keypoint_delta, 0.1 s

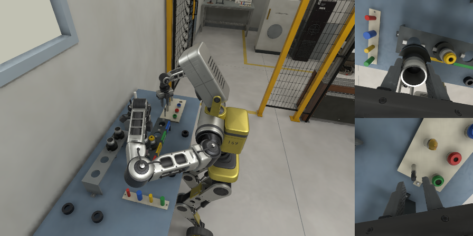R -62 851 1117, 0 100 0, 87 0 49, 30. L -142 712 649, 0 100 0, 22 0 98, 39. Base. Camera 980, 2 66 75, 100 -3 0

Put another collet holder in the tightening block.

R501512499 L500500500498500489502500511 B500500500
